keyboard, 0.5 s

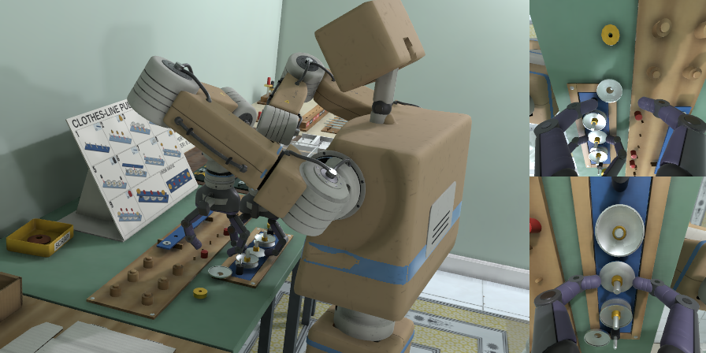R 38 629 1300, 0 100 0, 95 0 -32, 41, tips 0 -30 130, 0 27 130. L -52 575 1188, 0 100 2, -96 -1 26, 55, tips 0 36 135, 0 -36 136. Base. Camera 635, 3 32 95, 100 -9 0

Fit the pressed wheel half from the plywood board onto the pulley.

R> x15 L> d11 f1 s2 k1 e2
